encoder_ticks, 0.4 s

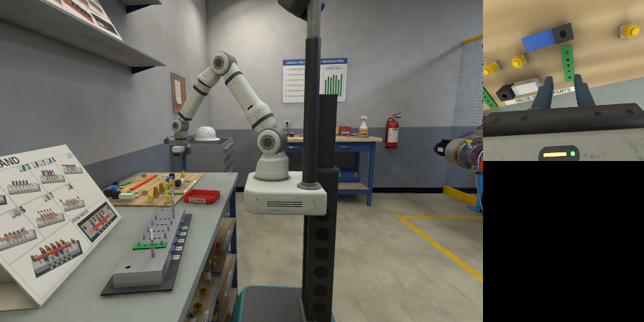R joints 19 28 113 1 39 -11, 515 -156 80, 0 1 -100, -15 -99 -1, 32. Torso joints 527. Base. Camera 89 1102 347, 9 -98 -18, -100 -9 -2
2266,2370,3337,2060,2488,1919,32,527,0,0,2048

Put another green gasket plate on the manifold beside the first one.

2272,2376,3330,2049,2487,1923,32,527,0,0,2048
